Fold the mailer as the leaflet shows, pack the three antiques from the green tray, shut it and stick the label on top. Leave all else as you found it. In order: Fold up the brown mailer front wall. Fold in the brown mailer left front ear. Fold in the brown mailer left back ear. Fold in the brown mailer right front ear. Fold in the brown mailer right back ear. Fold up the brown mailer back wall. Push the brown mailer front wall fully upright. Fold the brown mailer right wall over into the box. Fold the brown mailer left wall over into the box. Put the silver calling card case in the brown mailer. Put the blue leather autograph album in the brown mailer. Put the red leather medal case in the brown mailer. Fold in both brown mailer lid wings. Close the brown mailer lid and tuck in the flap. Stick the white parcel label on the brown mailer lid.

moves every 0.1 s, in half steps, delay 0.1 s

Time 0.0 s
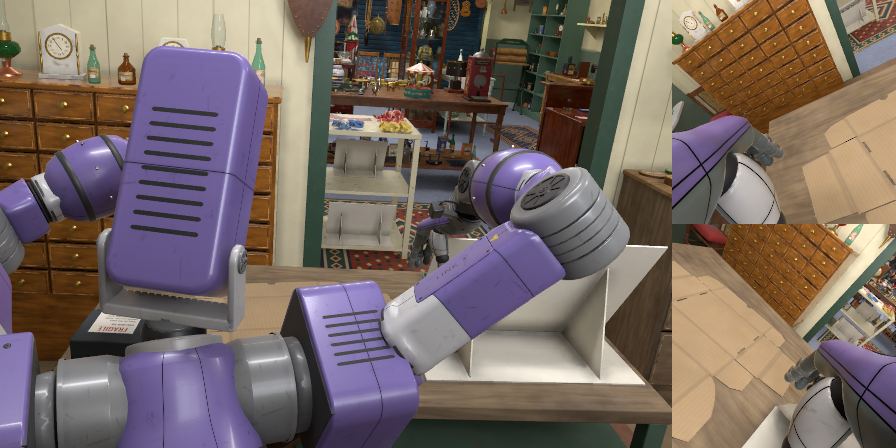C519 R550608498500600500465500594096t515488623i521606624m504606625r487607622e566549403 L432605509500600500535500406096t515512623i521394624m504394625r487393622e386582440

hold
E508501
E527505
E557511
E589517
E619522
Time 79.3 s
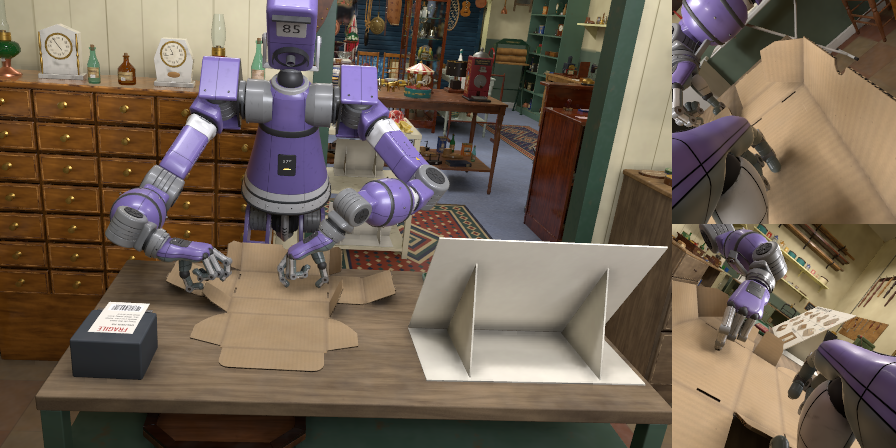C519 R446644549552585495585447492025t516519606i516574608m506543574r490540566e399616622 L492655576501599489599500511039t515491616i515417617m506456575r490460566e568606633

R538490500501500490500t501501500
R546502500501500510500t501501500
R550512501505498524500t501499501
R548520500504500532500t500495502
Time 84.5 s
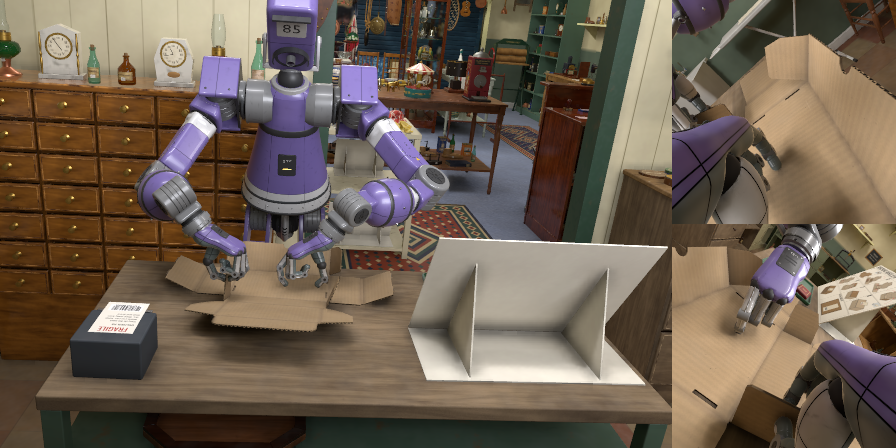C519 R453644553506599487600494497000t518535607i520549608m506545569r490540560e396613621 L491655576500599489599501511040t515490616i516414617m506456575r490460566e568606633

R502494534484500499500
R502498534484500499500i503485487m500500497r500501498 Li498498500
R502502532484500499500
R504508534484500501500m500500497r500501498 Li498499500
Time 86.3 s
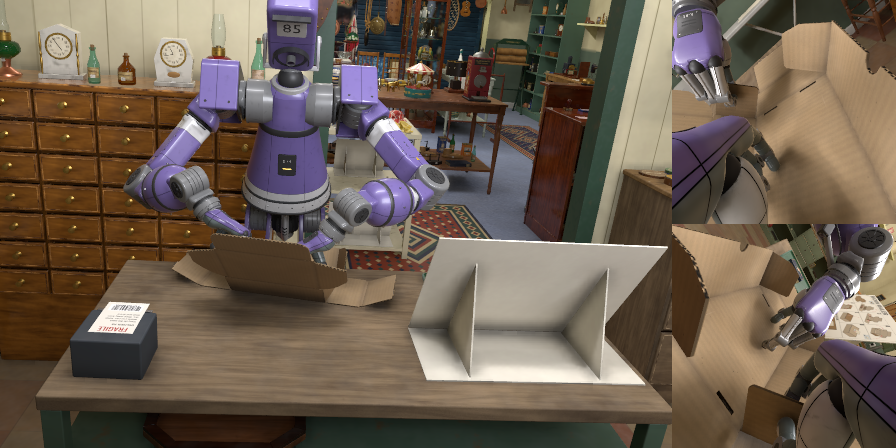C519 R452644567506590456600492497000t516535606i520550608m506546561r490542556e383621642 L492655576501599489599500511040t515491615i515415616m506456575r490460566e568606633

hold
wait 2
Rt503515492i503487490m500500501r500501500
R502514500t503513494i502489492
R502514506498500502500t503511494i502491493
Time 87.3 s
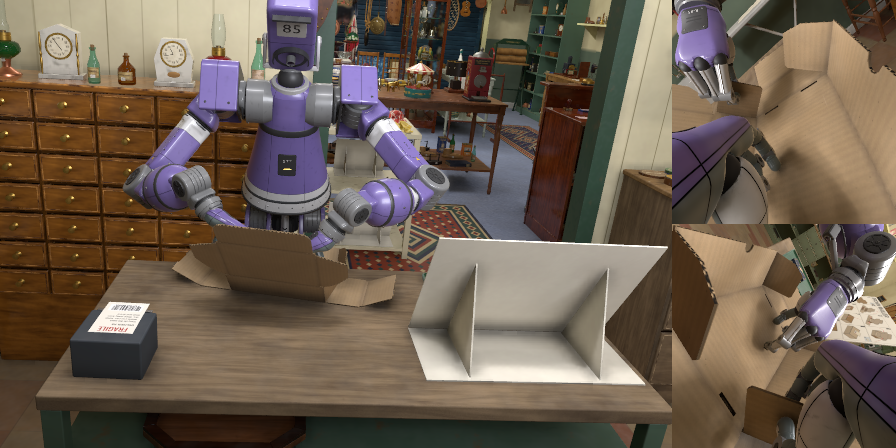C519 R453644570504587451600494498000t516535606i519550607m506545562r490543556e381622645 L492655576501599489599500511040t515491615i515415616m506456575r490460566e568606633

R503520516494500502500t502508497i501493496
R503520510t502507497
Ri499493495
hold
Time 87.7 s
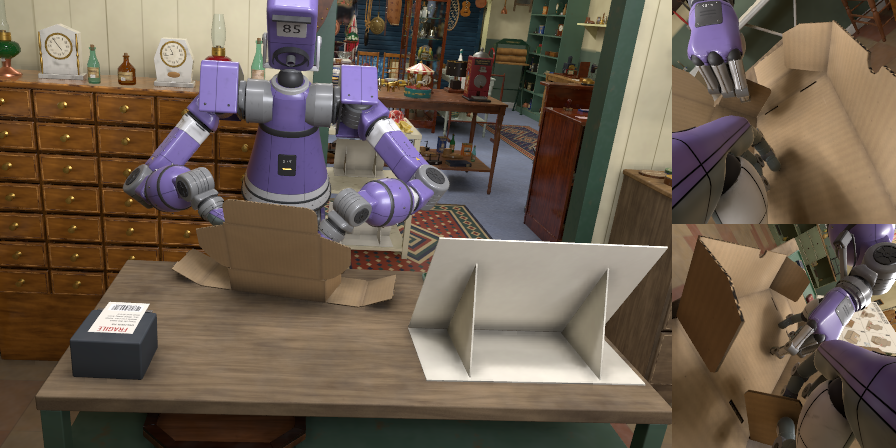C519 R453645572504585448600494498000t516535606i521550608m506546562r490543556e380623648 L492655576501599489599500511040t515491615i515415616m506456575r490460566e567606633

hold
R502518506498500502500 Lt500499500
R503522512494500504500
R503524514494498504500
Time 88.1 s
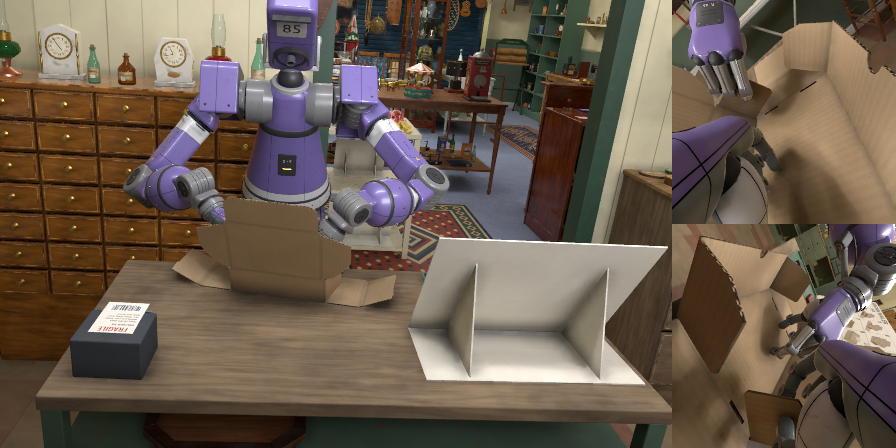C519 R453645573503584446600494498000t516535606i522550608m506545562r490543556e380623650 L492655576501599489599500511040t515491615i515416616m506456575r490460566e567606633

R503526512494498502500
R503526512494500502500 Lt501500500
R503526512494500502500
R502522506 Li501502502
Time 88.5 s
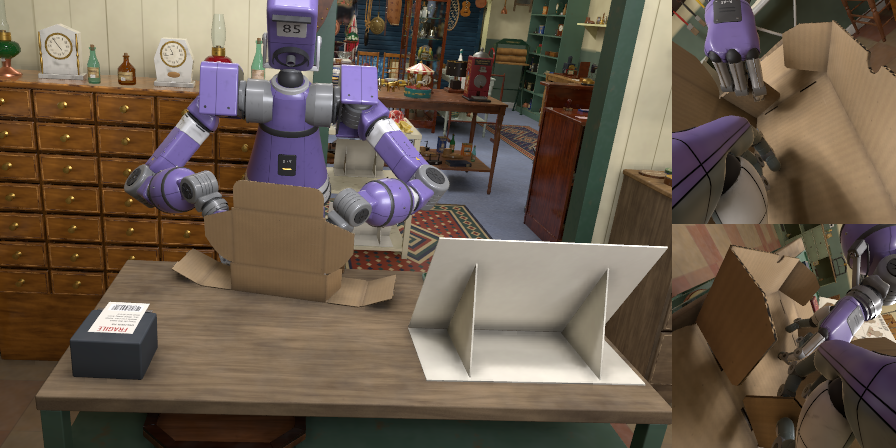C519 R454647576503581441600495498000t516535606i522550608m506546561r490543556e379625655 L492655576501599489599501511040t515491615i515416616m506456575r490460566e567606633

hold
hold
R500514496502500502500t504512494i500490493m500499503r500500501 L506490506
R500516498t505518490i501485488 L507460512e516476495
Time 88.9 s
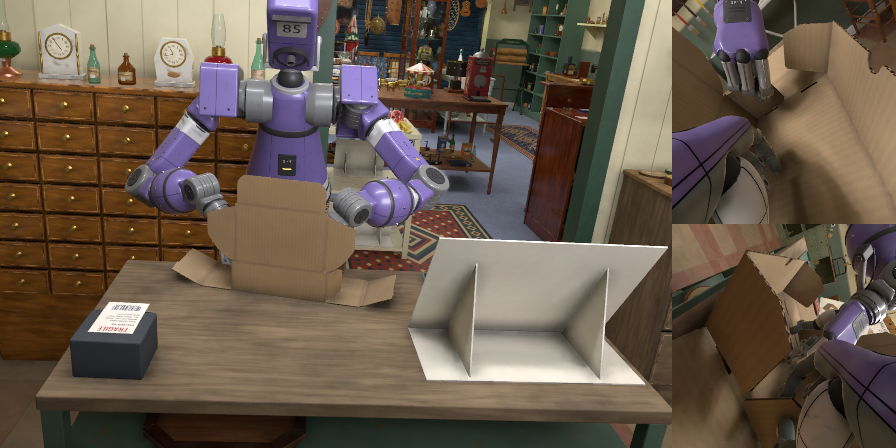C519 R454648577503580439600495498000t516535606i522550608m506546561r490543556e379625655 L492655576500599489599501511040t515491615i515416617m506456575r490460566e568606633

Rt505518489 L509430514i500501499
Rt504519489i503485488r500500499 L513416517t499500500i499499498
R498512498m500499502 L525414515506494502500
L540418510512488505500
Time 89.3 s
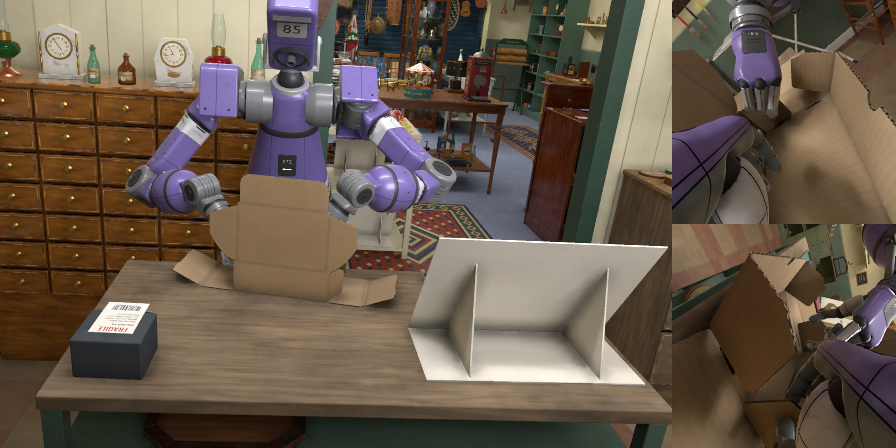C519 R454648577502580439600496498000t516535607i520549608m506546561r490543556e379625655 L494640580502599489599500512039t515491615i515417617m506456575r490460566e574599633

L552444503520480507500i500499500
L560468493524474509500
L563486487526472509500
L563490485526472509500
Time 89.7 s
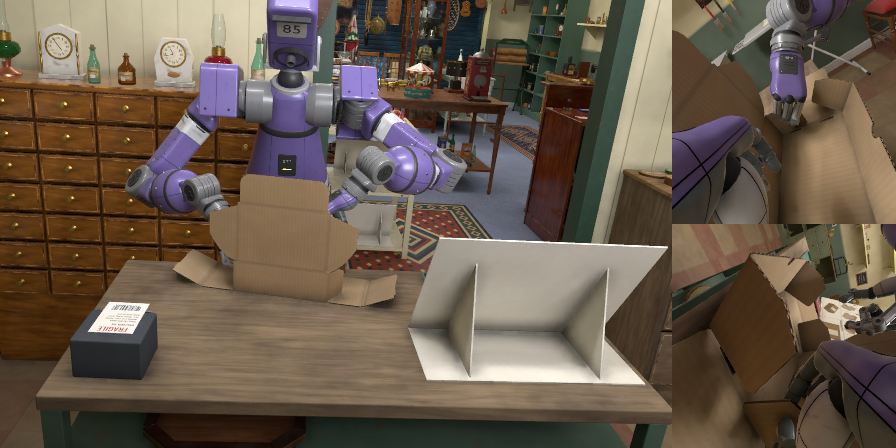C519 R454648577502580439600496498000t516535607i520549608m506546561r490543556e379625655 L505629581496600503596503528039t515491615i515416616m506456575r490460566e580594637

L561492487524472509500
L561492487523470511500
L557494487523472511500
L555496489523472511500e517486519
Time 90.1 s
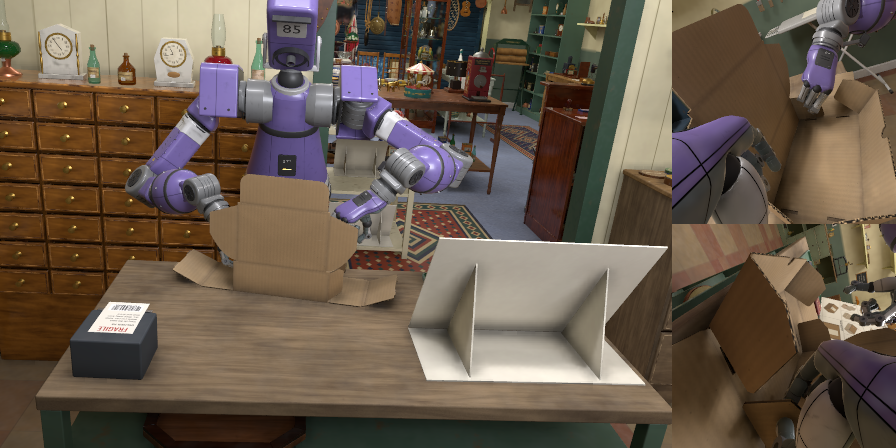C519 R454648577502580439600496498000t516535607i520549608m506546561r490543556e379625655 L518627579486597519588503548040t515491615i515416616m506456575r490460566e584592642

L547498490521472513500
L537502490519470517500
L527506489517470519500
L520506491515470519500
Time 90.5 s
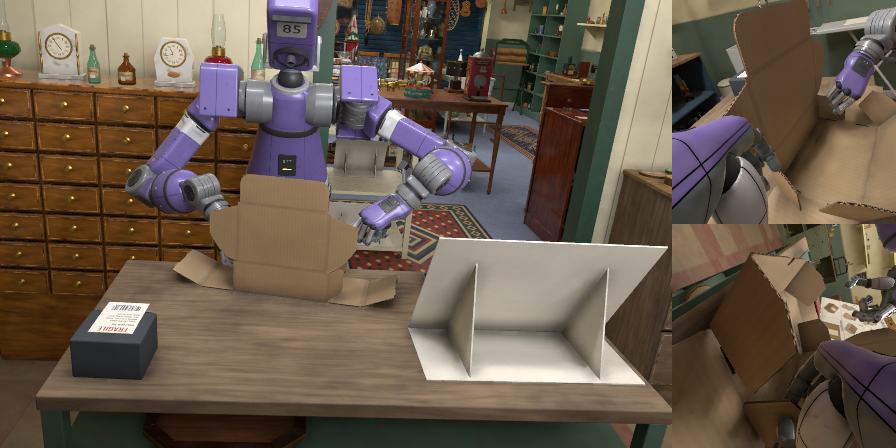C519 R454648577502580439600496498000t516535607i520549608m506546561r490543556e379625655 L527626577470591529575504566040t515491615i515416616m506456575r490460566e587591646

L518508493515470519500
L516508493515472519500
L514510493515472521500
L512510495513470523500
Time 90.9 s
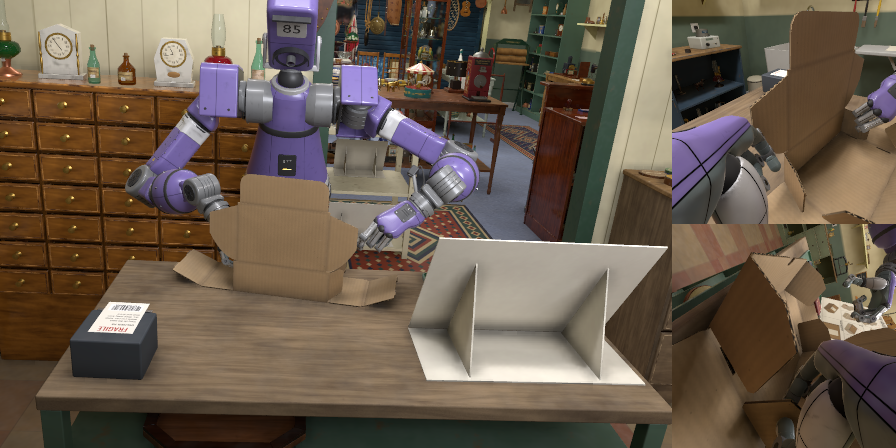C519 R454648577502580439600496498000t516535607i520549608m506546561r490543556e379625655 L529627575451582530558505581040t515491615i515416616m506456575r490460566e589592651

L510510495513470523500
L508510494513470521500
L508510494513470521500
L508510496511470521500
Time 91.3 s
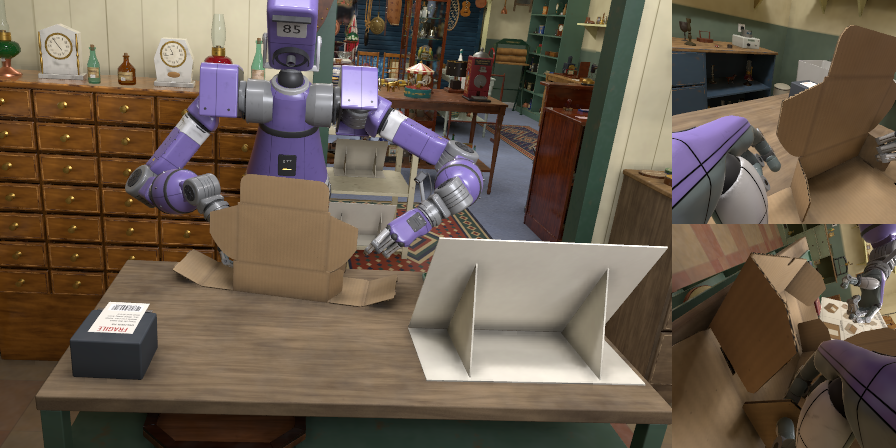C519 R454648577502580439600496498000t516535607i520549608m506546561r490543556e379625656 L531628574433570524538504593040t515491615i515416616m506456575r490460566e590593657

L508510496511472521500
L508512496513474521500
L504508498509482514500
hold
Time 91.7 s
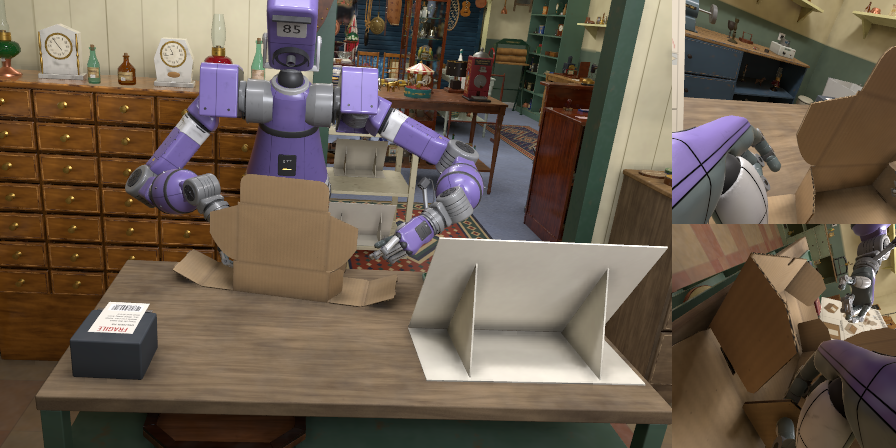C519 R454648577502579439600496498000t516535607i520549608m506546561r490543556e379625656 L532630573419557515518500598040t515491615i515416616m506456575r490460566e591594661

hold
L500502498
hold
Lt501505502i500493500m500499504r500500501
Lt501519505i501478500m499490521r499498515
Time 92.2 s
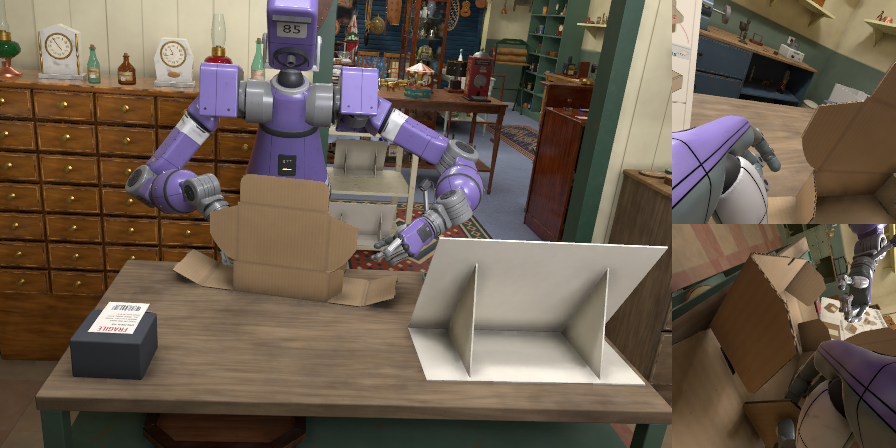C519 R454648577502579439600496498000t516535607i520549608m506546561r490543556e379625656 L532630573418556514517500599041t515491616i515415616m506456575r490460567e591594662

Lt501536499i504468497m498456540r498475542
Lt500537492i506464492m498423531r497438546
Lt499527486i505475490m499424511r498413521
hold
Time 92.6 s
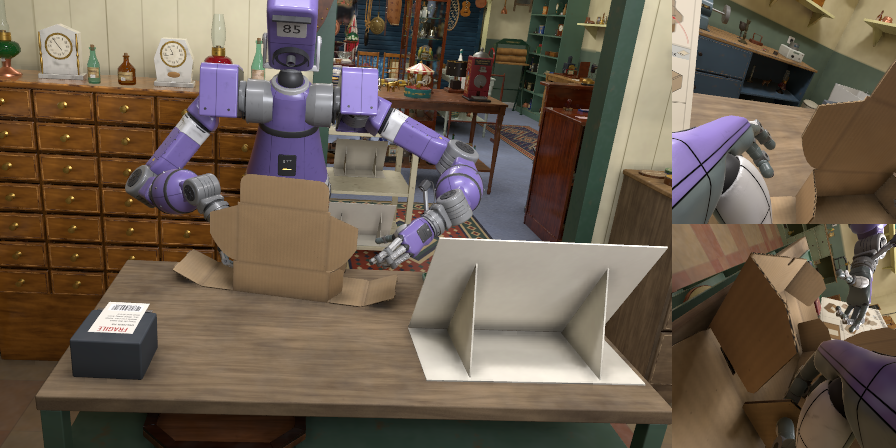C519 R454648577502579439600496498000t516535607i520549608m506546561r490543556e379625656 L532630573418556514517500599096t515532612i520375610m504388615r487405617e591594661

Lm500482493
Lt500501498r501489494
Lt493499502i503504504m500504505r498504505
Lt490497503i505494496m501504505r497500502
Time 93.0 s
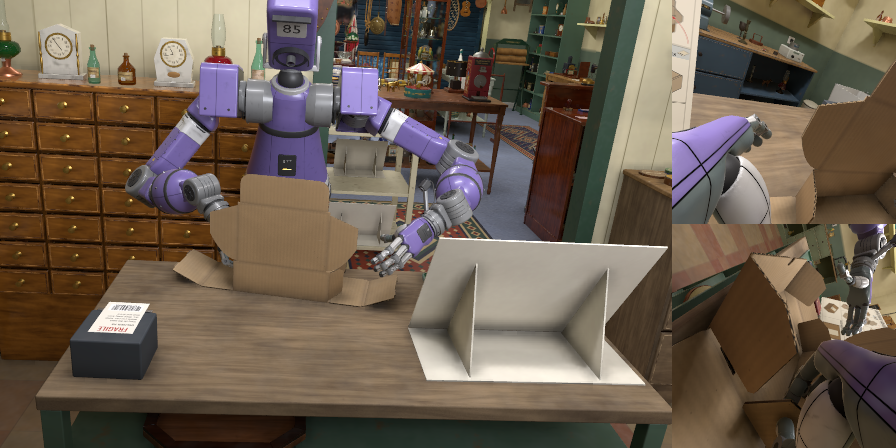C519 R454648577502579439600496498000t516535607i520549608m506546561r490543556e379625656 L532630573418556514517500599096t514536606i521371607m504370609r487371606e591594661

Lt490497503m501504505r497499501
Lt491496503i503492494m500499502r498495498
Lt493497503i501495497m500498501r499496498
Lt494497502i500497498m500497500r499496498
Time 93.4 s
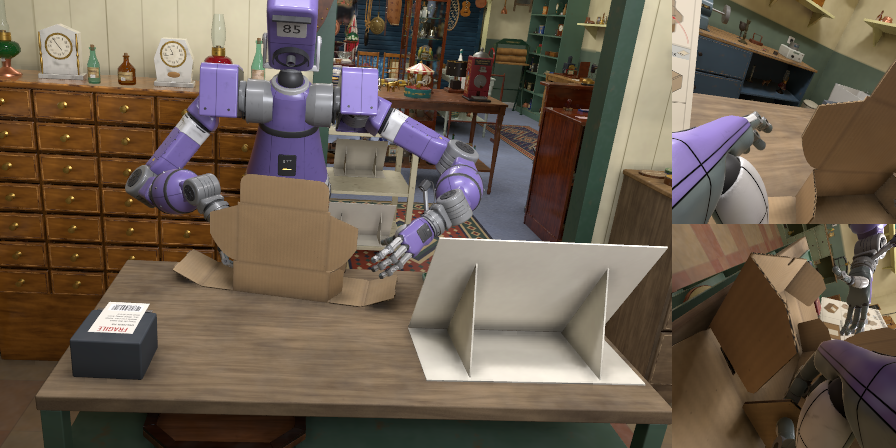C519 R454648577502579439600496498000t516535607i520549608m506546561r490543556e379625656 L532630573418556514517500599096t501531611i526364602m504372614r484369607e591594662

Lt495497501i500497498m500496500r499496498
Li500496497m500496499
Lm500496499r500496498
Li501497497m500496499r500496498
Li500498498m500496499r500496497
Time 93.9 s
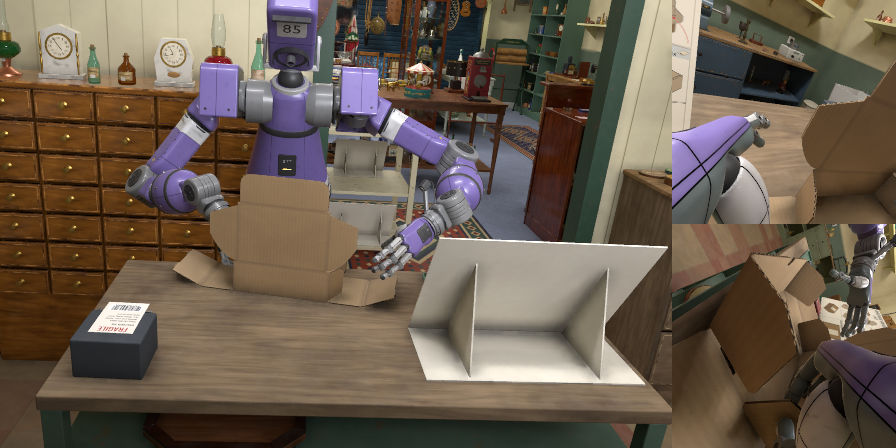C519 R454648577502579439600496498000t516535607i520549608m506546561r490543556e379625656 L532630573418556514517500599096t496528612i527358598m504365613r483361603e591594662

Lm500496499r500496497
Li500499499m500496499r500496496
L500502502500498500500t509498504i497516515m500518507r504519512
R500516498t504520488i503485489 L497510522500486504500t518500502i495520516m500516503r505519511e514480531
R498518498 L496518542499474510500t514506497i495513509m500505497r504510504
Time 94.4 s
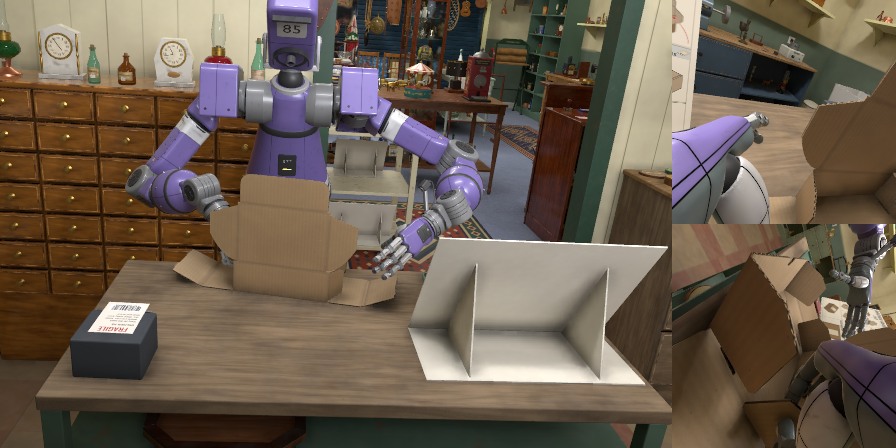C519 R454648577502579439600496498000t516535607i520549608m506546561r490543556e379625656 L532630574418556513515500599096t501525616i525364605m504371616r485368607e593592664

R498518498 L495524552499468512500t510511490i497501498m500495492r501496495
L491526552499466510500t503508492m500493493r500493494
L478528545501470510500t503505495e505498554
L466532536501476510500e494526544
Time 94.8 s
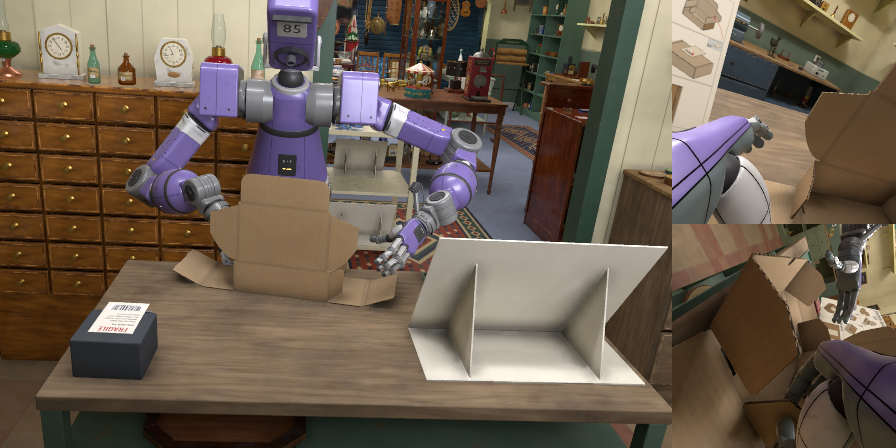C519 R455648577502579439600496498000t516535607i520549608m506546561r490543556e379625656 L530635584414550493492501600096t514535607i521370607m504371609r487370606e596587677

L453534524500484508500e489536521
L447528511498492506500e488532495
L446528503500496506500
L452530502500498504500
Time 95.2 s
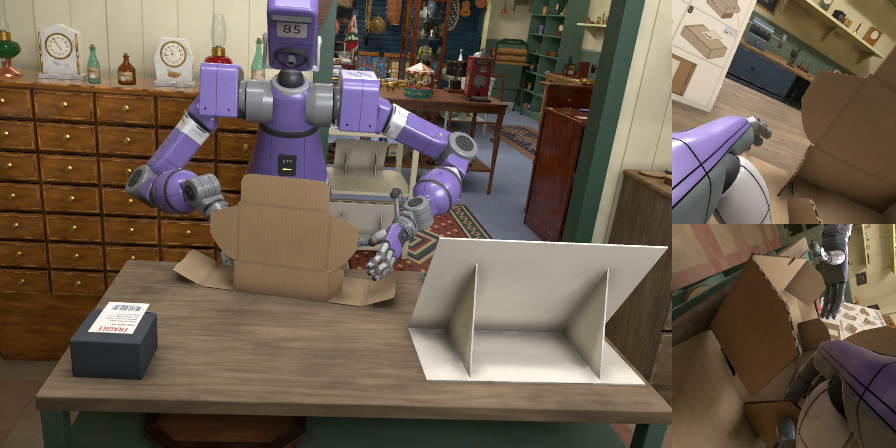C519 R455648577502579439600496498000t516535607i520549608m506546561r490543556e379625656 L520641588412545483481500598096t515536606i521370607m504370608r487369605e594595678

L460526498
L466524498500500502500
L480514497
hold
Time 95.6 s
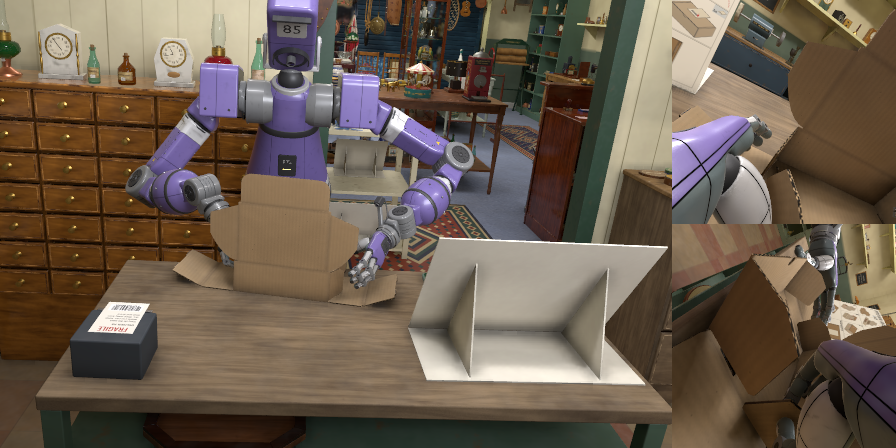C519 R455648577502579439600496498000t516535607i520549608m506546561r490543556e379625656 L512646588411543483481500598096t515537606i521370607m504370608r487369605e591600676

hold
hold
hold
L497502486500502502500
L493502474500504502500
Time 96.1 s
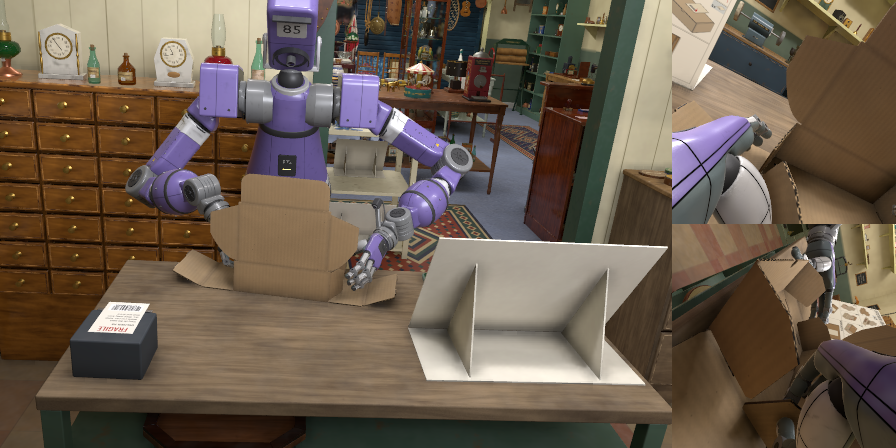C519 R455648577502579439600496498000t516535607i520549608m506546561r490543556e379625655 L512646588411543483481500598096t515537606i521370607m504370608r487369605e591601675

L492500468500506502500
L492500468500508502500
L491502472500508502500
L493500476500508500500t499500500
